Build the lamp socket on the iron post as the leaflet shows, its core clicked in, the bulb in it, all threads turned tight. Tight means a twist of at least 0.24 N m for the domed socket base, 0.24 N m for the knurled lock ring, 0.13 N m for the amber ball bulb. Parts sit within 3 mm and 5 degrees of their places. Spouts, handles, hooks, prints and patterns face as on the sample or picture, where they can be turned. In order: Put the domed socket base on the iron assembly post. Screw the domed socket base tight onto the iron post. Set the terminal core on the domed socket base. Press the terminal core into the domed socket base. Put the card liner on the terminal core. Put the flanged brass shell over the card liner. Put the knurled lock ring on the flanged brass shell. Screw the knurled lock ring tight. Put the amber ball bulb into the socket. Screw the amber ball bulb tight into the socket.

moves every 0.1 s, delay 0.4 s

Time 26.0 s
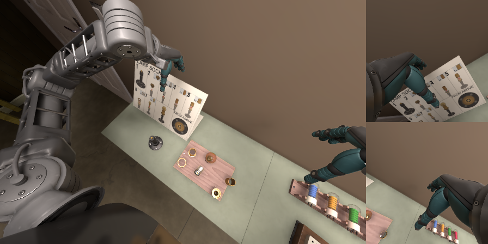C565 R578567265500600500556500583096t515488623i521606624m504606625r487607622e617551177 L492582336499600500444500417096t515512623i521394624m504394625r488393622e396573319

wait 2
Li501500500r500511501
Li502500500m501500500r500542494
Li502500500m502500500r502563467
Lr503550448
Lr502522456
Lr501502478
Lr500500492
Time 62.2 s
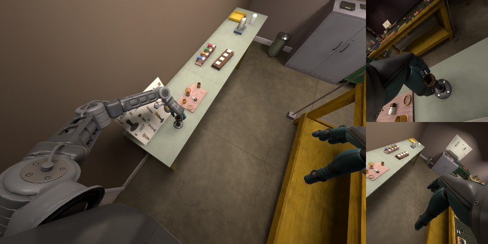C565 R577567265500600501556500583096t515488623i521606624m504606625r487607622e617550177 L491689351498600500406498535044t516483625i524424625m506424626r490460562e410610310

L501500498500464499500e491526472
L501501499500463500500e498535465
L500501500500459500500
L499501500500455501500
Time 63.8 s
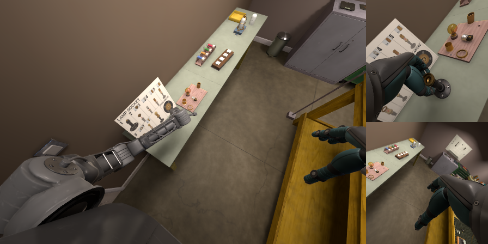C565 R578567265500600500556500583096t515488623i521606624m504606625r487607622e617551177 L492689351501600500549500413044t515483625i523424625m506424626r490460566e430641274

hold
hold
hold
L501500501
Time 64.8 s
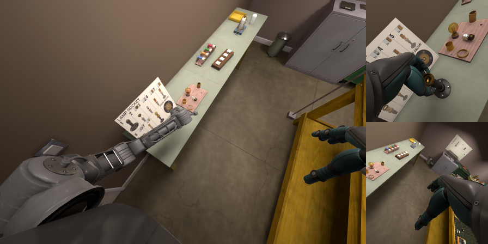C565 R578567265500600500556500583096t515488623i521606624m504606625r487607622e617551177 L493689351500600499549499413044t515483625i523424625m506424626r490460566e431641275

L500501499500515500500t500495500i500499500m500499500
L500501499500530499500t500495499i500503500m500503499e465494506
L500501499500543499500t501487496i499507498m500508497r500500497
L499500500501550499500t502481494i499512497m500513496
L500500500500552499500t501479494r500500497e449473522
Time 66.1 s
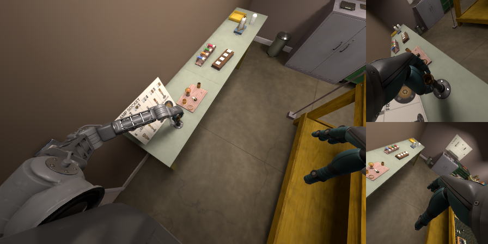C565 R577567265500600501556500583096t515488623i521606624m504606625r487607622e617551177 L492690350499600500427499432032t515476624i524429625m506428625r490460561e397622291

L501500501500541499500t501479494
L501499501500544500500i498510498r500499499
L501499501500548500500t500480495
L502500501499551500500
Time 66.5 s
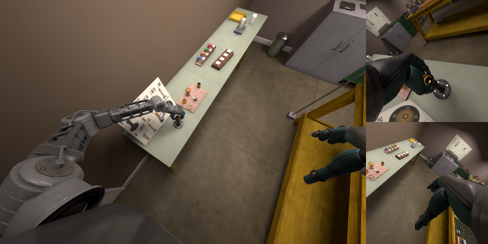C565 R577567265500600500556500583096t515488623i521606624m504606625r487607622e617551177 L491690350499600500401499487033t516476624i524429625m506428625r490458557e399612303

L502499501499552500500
L502499500500553500500
L502500500500553500500
L502499500500548500500e551486512
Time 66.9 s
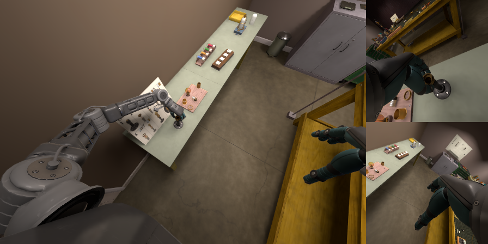C565 R577567265500600500556500583096t515488623i521606624m504606625r487607622e617551177 L491690351499600501409499541032t517476624i524429625m507428625r490457556e409614307

L502499500500530501500t498480494
hold
hold
Lt498481495i499510498
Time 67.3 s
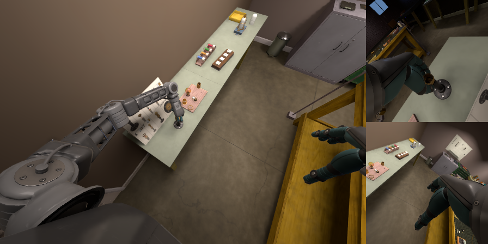C565 R577567265500600500556500583096t515488623i521606624m504606625r487607622e617551177 L491690352501600501470500595032t517476624i524429625m507428625r490457555e436610315

L502499499500498500500t499491498i499505499m500505498
L502499499500496500500t501500500i500499500m500499500
L502499499499492500500t500502500i500497500m500498500
L502499499499485501500t501504500i500496500m500496500
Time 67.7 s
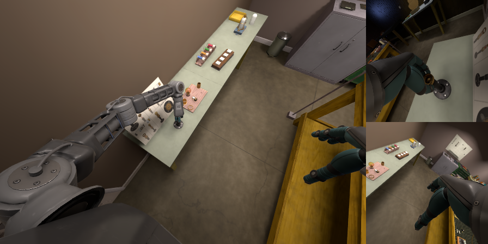C565 R577567265500600500556500583096t515488623i521606624m504606625r487607622e617551177 L491690352500600501487499599032t516476624i524429625m507428626r490457555e439609315

L500500499500471501500i500496500m500496500
L499501499500457501500t500502500i500498500
L498501499500449500500t500502500m500499500r500500501e445508488
L499500499500447500500t499502500r500501505
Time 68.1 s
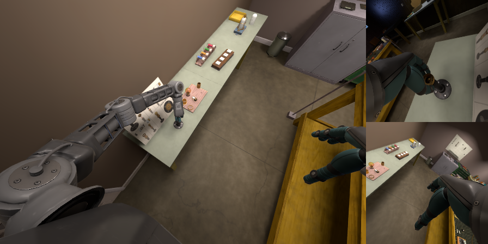C565 R577567265500600500556500583096t515488623i521606624m504606625r487607622e617551177 L491690352500600500481500598036t517478624i524427625m507426626r490457555e437609315

L499500499500448500500m500501500
L499500499500449499500t499501500r500501505
L500500499500452499500r500501505
L500500499500456500500r500501505
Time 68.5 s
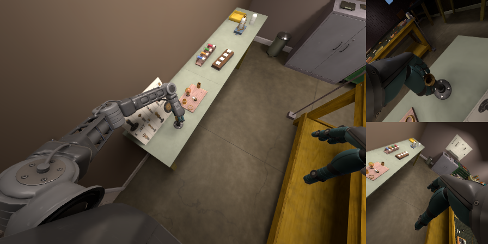C565 R577567265500600500556500583096t515488623i521606624m504606625r487607622e617551177 L491690351499600501432499574043t517481624i524424625m507423626r490457556e421612312

L501500498500460500500t499500500e480506483
L501500498500461499500r500501502e487522471
L500501498500459499500e495530466
L500501499500457500500
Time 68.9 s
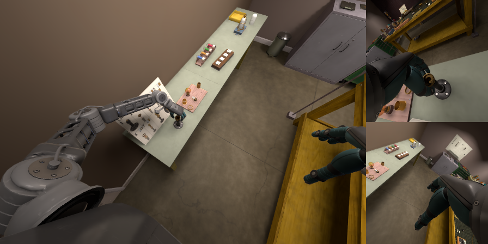C565 R577567265500600500556500583096t515488623i521606624m504606625r487607622e617551177 L491690351499600500400499502044t516482624i524424625m507423626r490459563e399611304

L500500500500454501500
L500500500500451501500
L500501500500449501500
L500501500500448501500
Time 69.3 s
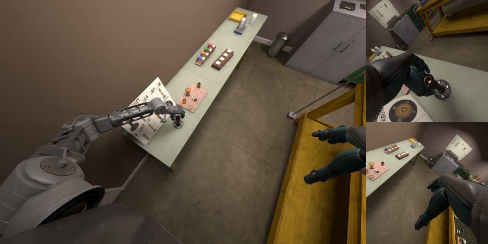C565 R577567265500600500556500583096t515488623i521606624m504606625r487607622e617550177 L492690350500600500411499454044t515482624i524424625m507423626r490460566e396618295

L501501500500447501500
L501501500500447501500
L502500500499448501500
L501500499499461502500
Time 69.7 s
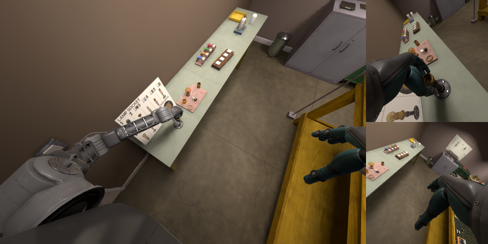C565 R577567265500600500556500583096t515488623i521606624m504606625r487607622e617551177 L492689350500600499460500408044t515482624i524424625m507423626r490460566e404632281

L502500498499481502500
hold
hold
L501501499500500500500
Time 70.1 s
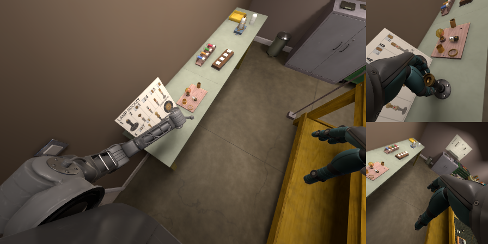C565 R578567265500600500556500583096t515488623i521606624m504606625r487607622e617551177 L492689351502600500534500406044t515482624i524424625m507423626r490460566e427642272

hold
Lt500495500i499505500m500506500
L500500501500502500500
L500500501500505500500i500505500m500503499
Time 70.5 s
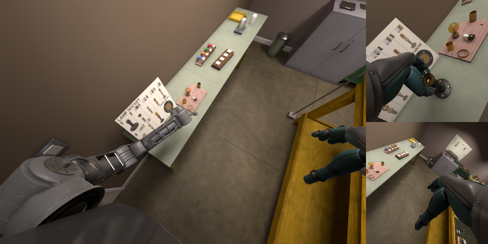C565 R577567265500600500556500583096t515488623i521606624m504606625r487607622e617551177 L493689351500600500549500413044t515482624i524424625m507424626r490460566e433642272

L500500500500509500500t500496500i500499500m500499499
L501500499500516500500i500502500m500504499
L500500500500531500500t501489498i499507499m499509498r500499498e464495507
L499500500500544499500t501482495i499511497m499513496r500500497
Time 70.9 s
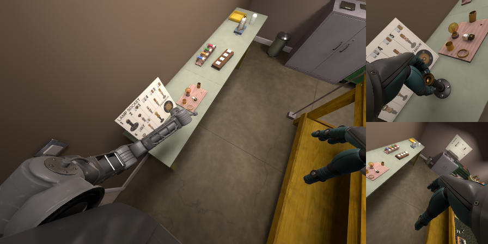C565 R577567265500600500556500583096t515488623i521606624m504606625r487607622e617551177 L492689351500600500548500412037t515479624i524427625m507427626r490460566e432642272

L499500499500551499500t501487497i499507499m500509498r500500497
L500500499500552499500t500485496i499507498m500509497r500500497e448475523
L500500499500552499500t500483495i499508498m500510497r500500497
L500500499500551499500t500481495i499510498m500511497r500500497
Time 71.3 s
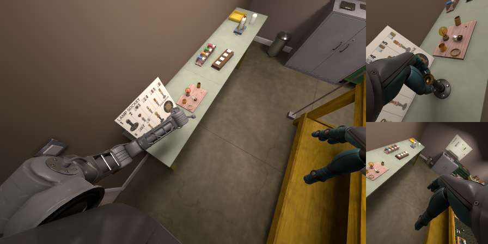C565 R578567265500600500556500583096t515488623i521606624m504606625r487607622e617551177 L493689351500600500525500403034t515477624i524428626m506428625r490460566e425641273

L500500499499548499500r500500497
L500500500499544499500m500512496r500499497
L500500500499541499500i499509498r500499497
L500500500500539499500
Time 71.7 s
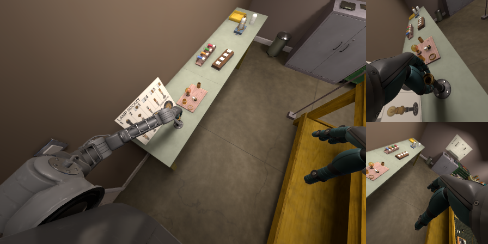C565 R577567265500600501556500583096t515488623i521606624m504606625r487607622e617551177 L492689350499600500453499412033t516476624i523429625m506428625r490460562e404632282

L500500501500539499500
L500499501499541499500m501511497r500499499
L500499500499543499500
L501500500500545500500
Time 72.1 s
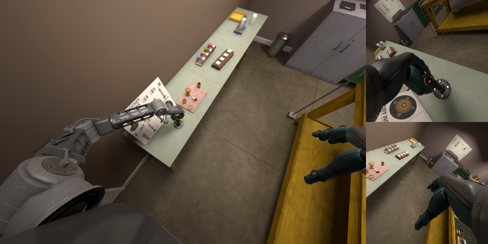C565 R577567265500600501556500583096t515488623i521606624m504606625r487607622e617550177 L492690350499600500409499459032t514476624i524429625m506429625r490459558e396618296

L501500500500549500500
L501500500500552500500
L501500500500553500500
L501499500500552500500
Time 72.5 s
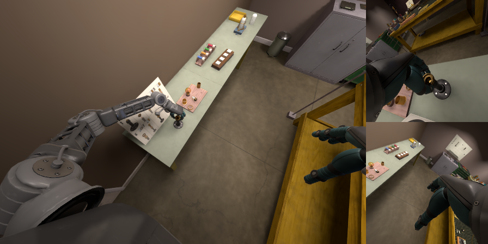C565 R577567265500600500556500583096t515488623i521606624m504606625r487607622e617550177 L491690351500600500403500523032t515476624i524429625m507429625r490458556e407615305

L501500500500552500500e555484515
L501499500500541501500
L501499500500522501500
hold
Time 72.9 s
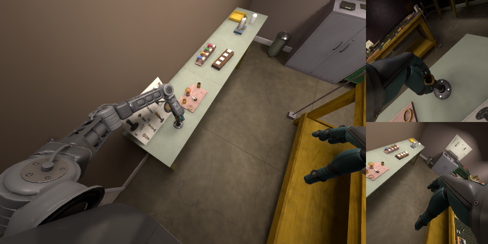C565 R577567265500600500556500583096t515488623i521606624m504606625r487607622e617550177 L491690352500600501444499583032t515476624i524429625m507429625r490458556e428613312

hold
hold
L500499499500498500500t500490498i499505499m500505498
L500499499500496500500t500499500i500501500m500501500
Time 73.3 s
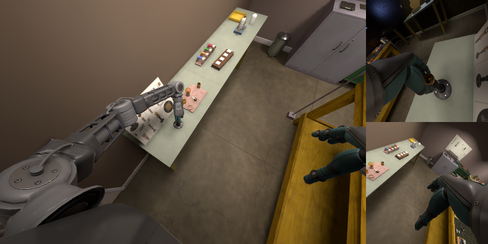C565 R578567265500600500556500583096t515488623i521606624m504606625r487607622e617551177 L491690352500600500486500599032t516476624i524429625m507429626r490458556e439610315

L500500500500491500500t500502500i500498500m500498500
L500500500500485500500t500503500i500495500m500496500
L500500500500471500500t500503500i500495500m500495500
L500500499499457501500e455508492
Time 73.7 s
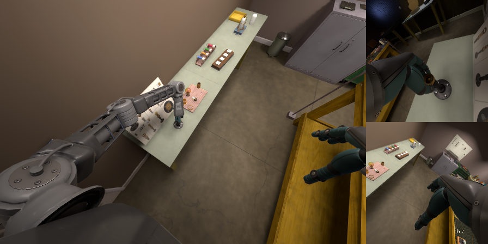C565 R577567265500600500556500583096t515488623i521606624m504606625r487607622e617551177 L491690352500600501486499599033t516477624i524429625m507429626r490458556e439610315

L498500499499449501500t500502500i500499500
L499500500500448500500r500501505
L500500500500448499500
L500500499500448499500m500501500r500501505
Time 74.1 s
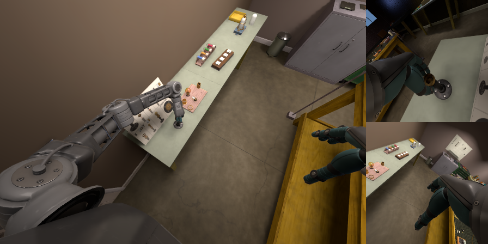C565 R578567265500600500556500583096t515488623i521606624m504606625r487607622e617551177 L491690352500600501455499589042t515481624i524424625m507424626r490458556e427613312

L499500499500451500500r500501505
L500500499500455500500r500501505e471500483
L501500499500458499500e481513475
L501501498500460499500e490525467
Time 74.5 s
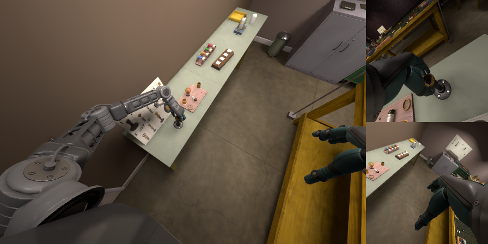C565 R578567265500600500556500583096t515488623i521606624m504606625r487607622e617550177 L491690351499600500410499544044t515482624i524424625m507423626r490459560e410614307

L500501498500460500500
L500500499500457501500e505529466
L500500501500454501500
L501502499500451500500
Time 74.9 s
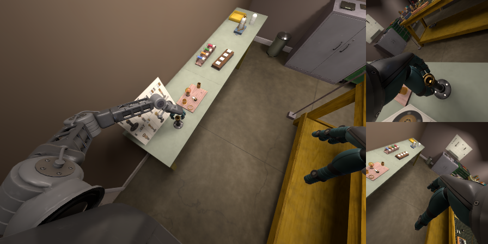C565 R578567265500600501556500583096t515488623i521606624m504606625r487607622e617551177 L491690351499600500402499479043t515482624i524424625m507424626r490460566e398616299

L501501500500448501500
L501500500500447501500
L501500500500447502500
L501501500500448502500e557516484
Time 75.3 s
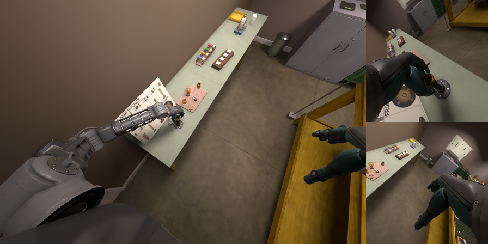C565 R578567265500600500556500583096t515488623i521606624m504606625r487607622e617551177 L492689350500600499431499427043t515482624i524424625m507424626r490460566e400628285

L502500499499449501500e553507499
L502500499500463501500e535501508
L501500499500483502500
L500501499
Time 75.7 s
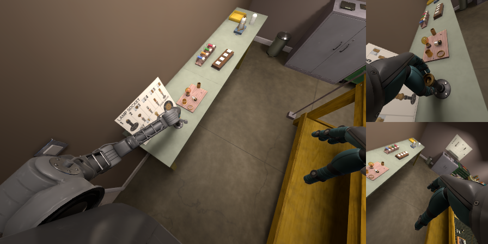C565 R577567265500600500556500583096t515488623i521606624m504606625r487607622e617551177 L492689351501600499499499400043t515482624i524424625m507424626r490460566e418641271

hold
Lt500498500i500502500m500503499
L501500500500501500500t500495500i500505500m500506499
L501500500500503500500
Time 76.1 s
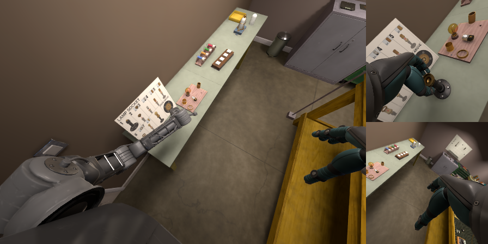C565 R578567265500600500556500583096t515488623i521606624m504606625r487607622e617550177 L492689351501600500549500413043t515482624i524424625m507424626r490460566e433642272

L500500500500507500500t500495500i500505500m499500500
L501500499500512500500t500496500i500501500
L500500499500525499500t500495499i499503499m500503499
L500500500500540499500t500489498i499507499m500508498r500500497e455491508
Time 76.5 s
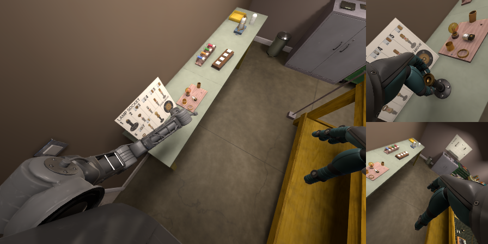C565 R577567265500600500556500583096t515488623i521606624m504606625r487607622e617550177 L493689351500600500549500413039t515480624i524426625m507426625r490460566e433642272

L499500500500549500500t501487496i499508498m500510497
L500500500500552500500t501485496i499509498r500500497
L500500499500552499500t501483495i499509498m500509497r500500497e451471528
L500500499500552498500t502481495i499509498m500510497
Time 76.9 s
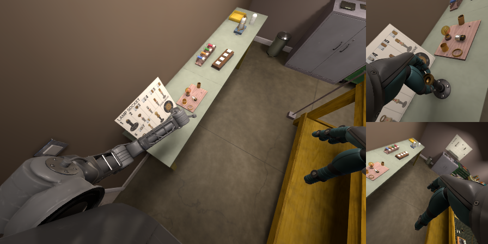C565 R578567265500600500556500583096t515488623i521606624m504606625r487607622e617550177 L493689351500600500531500405035t515477625i524427625m506426625r490460566e427642272

L500500500499549499500r500500497
L500500500499545499500r500499497
L500500500499542499500
L500499500500540499500t501487497i499506499m500507498r500499497
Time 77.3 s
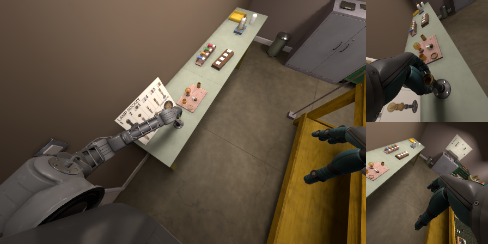C565 R577567265500600500556500583096t515488623i521606624m504606625r487607622e617551177 L493690350499600500459500409033t514476624i524429625m506428625r490460562e406633280

L500500501500539499500r500499498
L500500501499540499500
L501499500499542499500t501485496i499508498m500508498r500499499
L501499500500544499500t500482496i499509498m500509498r500499499
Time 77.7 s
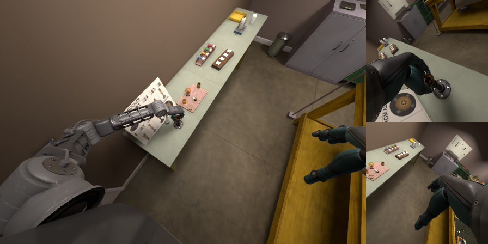C565 R577567265500600501556500583096t515488623i521606624m504606625r487607622e617551177 L492690350499600500411499454032t515476624i524429625m506428625r490459558e397619295

L501500500500548500500t500480495i499510498
L501500500500551500500m500510497
L501500500500552500500i498510498
L501499500500553500500t500481495
